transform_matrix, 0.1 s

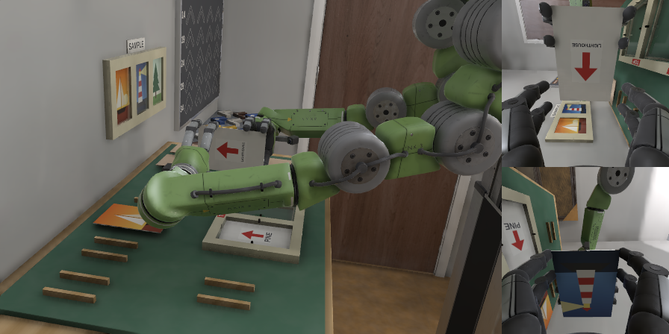R 464 12 181, 2 100 -1, 0 1 100, 96, tips 18 -56 147, 18 57 147, -18 57 147, -18 -56 147. L 564 51 181, 0 -100 0, 0 0 -100, 108, tips 18 62 147, 18 -62 146, -18 -62 147, -18 62 147. Base. Camera 352 924 489, 12 -93 -35, -99 -15 7
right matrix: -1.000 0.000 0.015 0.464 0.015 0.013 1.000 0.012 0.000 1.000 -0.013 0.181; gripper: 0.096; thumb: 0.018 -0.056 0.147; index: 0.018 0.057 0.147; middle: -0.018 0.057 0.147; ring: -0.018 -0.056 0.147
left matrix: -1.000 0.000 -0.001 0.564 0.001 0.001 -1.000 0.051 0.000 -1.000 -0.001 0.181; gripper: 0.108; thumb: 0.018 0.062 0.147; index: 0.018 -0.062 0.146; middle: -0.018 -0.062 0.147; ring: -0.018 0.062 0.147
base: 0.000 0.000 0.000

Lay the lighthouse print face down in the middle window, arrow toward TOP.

right gripper: 0.082; thumb: 0.018 -0.053 0.147; index: 0.018 0.052 0.148; middle: -0.018 0.052 0.148; ring: -0.018 -0.049 0.148
left matrix: -1.000 0.000 -0.001 0.564 0.001 0.001 -1.000 0.049 0.000 -1.000 -0.001 0.181; thumb: 0.018 0.061 0.147
